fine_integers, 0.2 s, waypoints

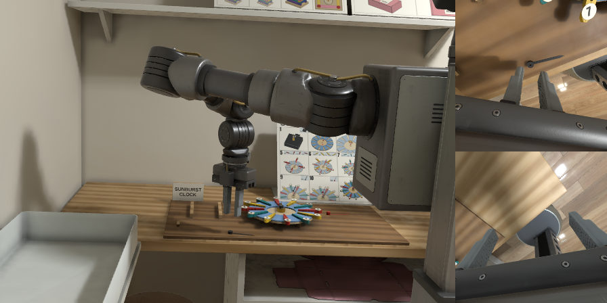R 401 -283 259, 0 0 -100, -50 -87 0, 110. L 376 417 73, 1 0 -100, -62 -78 0, 23. Camera -963 526 488, 98 -6 -19, -6 -100 5
40107,-28263,25906,-30342,8118,24,11000,37569,41704,7309,-29654,10329,-132,2327

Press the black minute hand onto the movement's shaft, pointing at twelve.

40279,-28350,25795,-30346,8112,48,11000,37348,42090,4692,-29470,11015,-21,2327
